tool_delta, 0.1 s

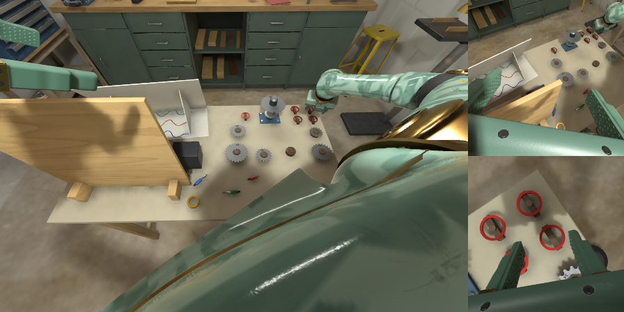R 374 544 588, 23 90 37, 93 -9 -36, 58. L -227 114 218, 38 61 69, 80 15 -58, 110. Base. Camera 620, 0 85 53, 100 0 0

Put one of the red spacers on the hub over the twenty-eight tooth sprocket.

R503510517506492511500 L500500500 B500500500
